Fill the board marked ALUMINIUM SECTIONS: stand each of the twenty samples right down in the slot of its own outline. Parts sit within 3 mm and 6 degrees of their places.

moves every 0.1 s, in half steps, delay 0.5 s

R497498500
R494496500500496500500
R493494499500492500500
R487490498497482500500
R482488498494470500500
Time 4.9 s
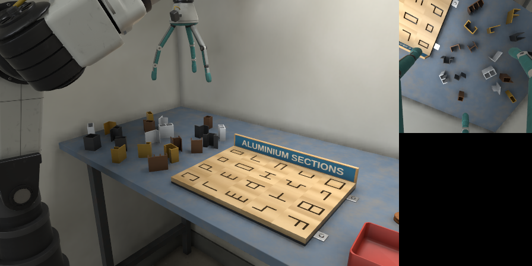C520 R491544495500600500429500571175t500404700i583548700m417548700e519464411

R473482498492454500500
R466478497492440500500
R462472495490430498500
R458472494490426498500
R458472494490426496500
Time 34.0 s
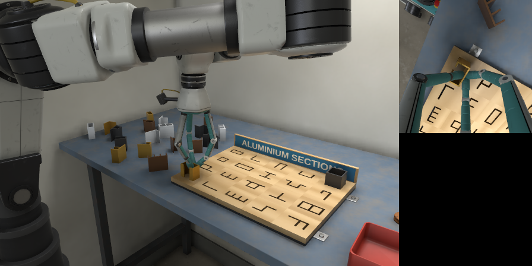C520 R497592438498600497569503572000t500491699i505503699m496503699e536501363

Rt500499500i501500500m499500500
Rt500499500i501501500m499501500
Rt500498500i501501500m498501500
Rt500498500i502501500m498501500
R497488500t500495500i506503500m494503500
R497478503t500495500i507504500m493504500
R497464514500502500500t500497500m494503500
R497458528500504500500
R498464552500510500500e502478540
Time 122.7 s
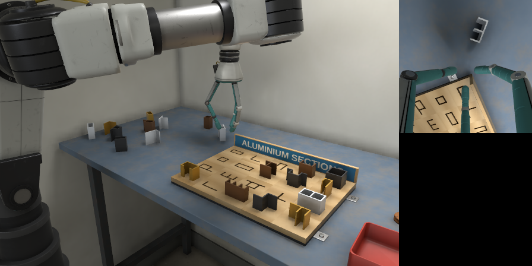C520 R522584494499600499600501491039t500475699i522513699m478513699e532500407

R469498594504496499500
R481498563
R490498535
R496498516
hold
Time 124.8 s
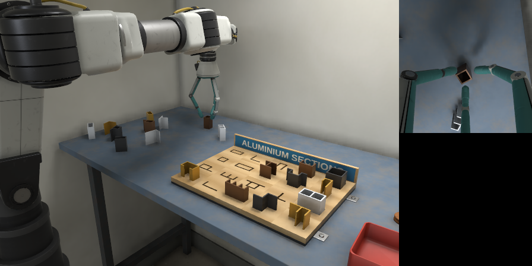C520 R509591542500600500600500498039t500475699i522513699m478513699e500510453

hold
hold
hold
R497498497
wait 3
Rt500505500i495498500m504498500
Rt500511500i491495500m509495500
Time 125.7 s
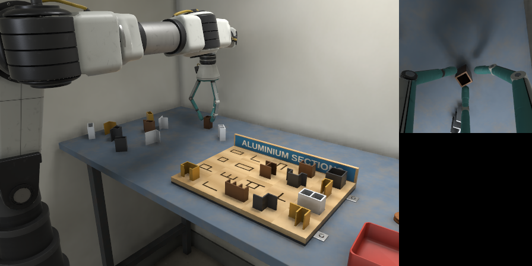C520 R509593542500600500600500498039t500475699i522513699m478513699e500512453

Rt500512500i490494500m510494500
Rt500501500i495497500m501499500
Rt500503498i498499498m505495497
Rt500506497i495497497m509492496
Rt500506498i497499498m507494497
R496496499i498499499
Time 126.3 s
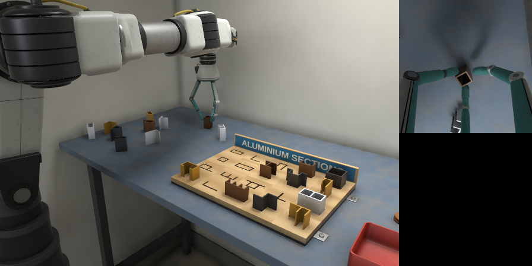C520 R509593542500600500600500498029t500480700i518510699m481511699e500512453

hold
hold
R497488497
R497476497m506493498
R497456491
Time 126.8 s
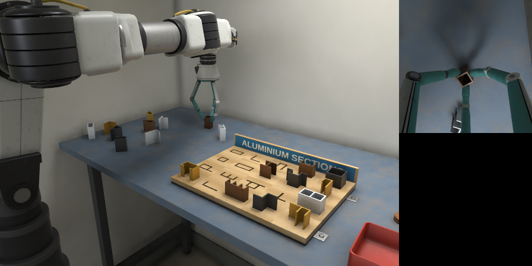C520 R509593542500600500600500497023t500482699i513508698m483511699e500512453

R499438482
R500428460499502501500
R503428438499504501500i498500500
R508444408499508501500
R511462383497508500500
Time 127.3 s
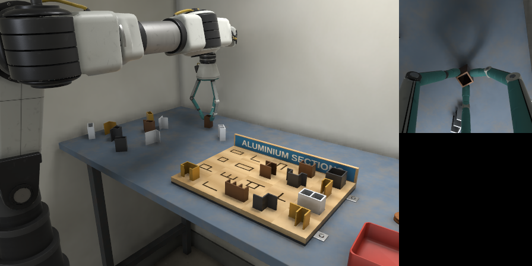C520 R509592542500600500600500497023t500482699i514508698m483511699e500511452

R513480362497510500500i497499499m506492497
R514490352496510501500t500506498i496499499m507491497
R514496346497510503500t500507497i495498498m509490496e576484366
R514498346497510503500
R514498346496512501500i496498499
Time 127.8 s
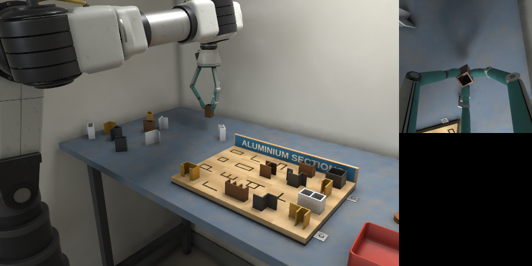C520 R510579532500600500600500495024t500482699i514508698m483511699e511502442

R513498347494512503500i497498499m509492496
R513498353494510503500
R511500360496510501500
R510506381496508501500
R508512402496508501500
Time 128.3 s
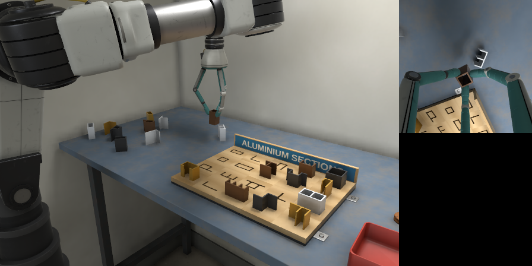C520 R514576500500600499599500488023t500482698i512508698m482510699e529496413

R505524434t500506499i499499500m508492497e505510439
R502532459t500505499i501500500m507494497
R497530480m507493497
R497524494
hold
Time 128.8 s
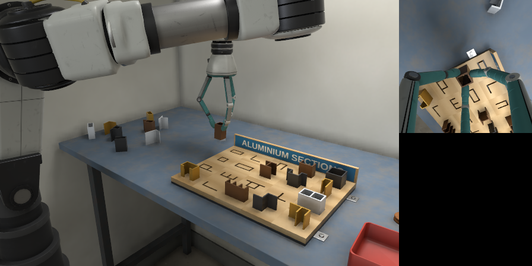C520 R516577469499600497598501480023t500482698i512508698m482510699e536497384

R497504500
hold
Rt500506499i499499500m508492497
hold
Rt500507498i498499500
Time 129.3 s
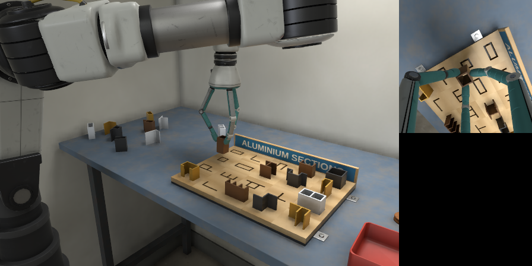C520 R517583459498600496598501478024t500481699i514508698m483510699e537499376

hold
hold
R499498501m508491497
Ri498499499
hold
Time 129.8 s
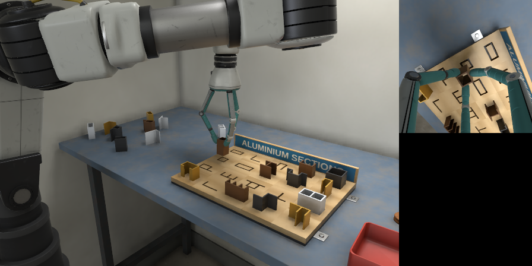C520 R517584459498600496598501478024t500481699i514508698m483510699e537499376

hold
R496504504504500496500
R496512507509498494500
R496516507509498494500
R496516504507498496500
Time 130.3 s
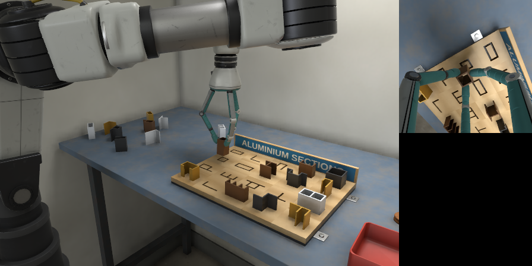C520 R518584459498600496598501478023t500482699i513508699m483510699e537499377

R497514503
R496512501
R497510500
R497508500
R497510500
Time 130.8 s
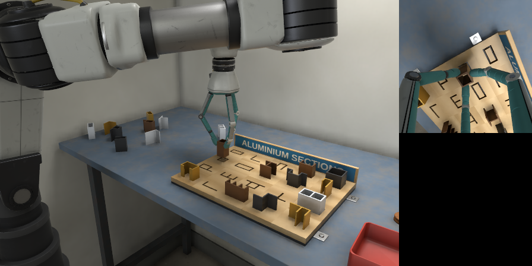C520 R517586461500600499598499479023t500482699i513508698m483510699e537500376

R497510500
R497510500
R497510500
R497506500
R497504500
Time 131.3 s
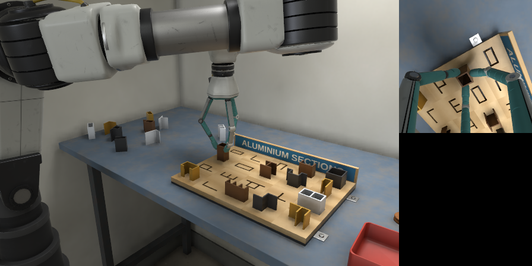C520 R517589461501600501598499479023t500482699i513508698m483510699e537502376

hold
hold
hold
R497498500t500506499i499500500m507493498
R497500500t500502499m502498499
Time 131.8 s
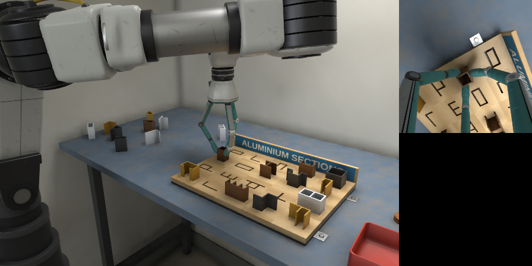C520 R517592461501600501598499479023t500482699i513508698m483510699e537503376

Rt500499500i501500500m499500500
Rt500499500i501500500m499500500
Rt500498500i502501500m498501500
R497496500t500497500i503502500m498501500
R497486500m498501500
R499474504t500498500i504502500m499500500
R498460518500498500500t500498500i504502500
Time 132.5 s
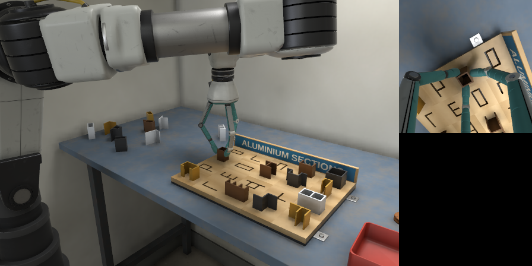C520 R517592461501600501598499479026t500480699i514508699m481511699e537503376

R501454538500494500500
R504464567500488500500i502501501
R506478595500484500500e492492586
R510490622499480501500e485496613
R511496643500476500500
R511496649500476500500
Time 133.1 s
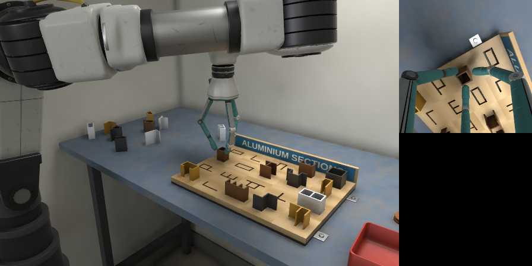C520 R518589462501600501598499479034t500477699i519511699m479512699e537502376

R510498644500476500500
R510498622501480499500
R508498596501484499500
R505498562503488500500
R502500537
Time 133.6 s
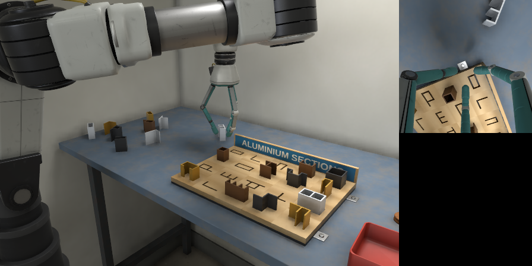C520 R520584483500600500600500492036t500476699i521512700m479512699e535500396

R500502517
hold
hold
hold
hold
